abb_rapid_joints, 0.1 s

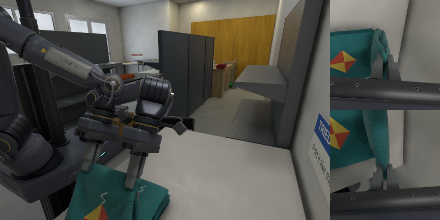R joints -36 28 -8 105 -41 80 48, 398 -167 1010, 0 -53 -85, 0 -85 53, 7. L joints -3 73 70 61 -59 71 -122, 542 -165 1010, 0 -53 -85, 0 -85 53, 8. Torso joints 503. Base. Camera 771 -420 1302, -45 83 -33, 89 46 -3
T_ROB_R: MoveAbsJ [-36.3,28.3,-8.2,104.9,-40.9,80.1,47.8], vmax, fine, tool0;
T_ROB_R: g_MoveTo 6.7;
T_ROB_L: MoveAbsJ [-2.9,73.3,70.5,61.3,-59.4,71.4,-122.0], vmax, fine, tool0;
T_ROB_L: g_MoveTo 7.8;
Set_torso [502.9];
Set_base [0.0,0.0,0.0];

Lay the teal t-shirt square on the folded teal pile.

T_ROB_R: MoveAbsJ [-37.3,31.0,-7.8,104.5,-40.6,79.4,50.3], vmax, fine, tool0;
T_ROB_R: g_MoveTo 4.8;
T_ROB_L: MoveAbsJ [0.1,73.2,70.5,64.5,-59.3,69.7,-122.3], vmax, fine, tool0;
T_ROB_L: g_MoveTo 6.5;
